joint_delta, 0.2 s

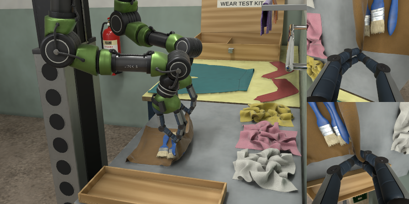R joints -17 -16 101 8 -110 19, 326 -143 896, 25 -1 -97, 97 -1 25, 0, tips 0 -3 145, 12 5 147, -12 0 146. L joints -27 -18 103 11 -106 27, 306 106 896, 28 0 -96, -96 1 -28, 0, tips 0 7 146, 12 -4 147, -12 -4 147. Torso joints 824. Base. Camera 628 -1185 1405, -32 89 -34, 95 32 -5

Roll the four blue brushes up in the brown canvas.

R490476532498511509500t500522487i500480489m500483491 L491488514502504509500t500475485i500518490m500520489 B500500500
